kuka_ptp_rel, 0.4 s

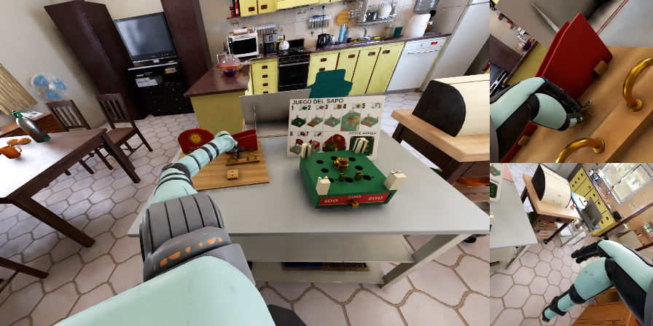R joints 144 65 -85 95 -112 112 -155, 444 -120 534, 0 0 -100, 100 0 0, 81, tips 13 -10 103, 18 89 104, 3 90 105. L joints -10 66 21 67 56 -52 52, 325 793 38, 7 12 -99, -52 -84 -14, 0, tips 13 -34 104, 17 -45 105, 3 -47 105. Torso joints 239. Base. Head 64 36. Camera 99 80 575, 27 72 -63, 89 -44 -12

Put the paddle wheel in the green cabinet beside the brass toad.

L: PTP_REL {A1 -1.03, A2 0.95, A3 1.07, A4 1.11, A5 1.24, A6 -1.29, A7 0.47}
L: GRIP(0.0)
L: SET_index({index_x 0.4, index_y 1.1, index_z -0.4})
L: SET_middle({middle_x -0.1, middle_y 1.5, middle_z 0.0})
